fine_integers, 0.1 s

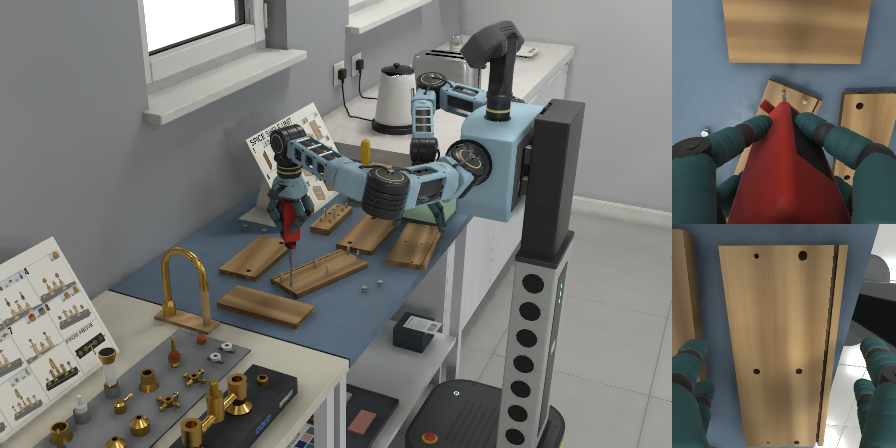R 252 -11 887, 0 0 -100, -99 -14 0, 112, tips 19 -66 131, 19 66 131, -19 66 131, -19 -66 131. L 437 403 1019, 2 -2 -100, 100 0 2, 15, tips 21 16 129, 19 -16 129, -19 -16 129, -19 19 130. Base. Camera -466 1940 1869, 41 -81 -43, -89 -45 0
25223,-1110,88682,-23733,20570,24,11170,1865,-6615,13137,1857,6566,13140,-1857,6622,13126,-1857,-6623,13097,43690,40320,101907,21983,22075,-23,1525,2125,1552,12857,1857,-1593,12932,-1857,-1565,12939,-1857,1887,13032,0,0,0

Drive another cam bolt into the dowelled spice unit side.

25302,-1047,88679,-23744,20582,22,11170,1865,-6609,13141,1857,6556,13147,-1857,6541,13138,-1857,-6633,13089,43786,40372,100960,22083,22036,-96,28,1869,-826,11569,1857,2138,10505,-1857,2134,10443,-1757,-2146,10428,-10,-5,-4
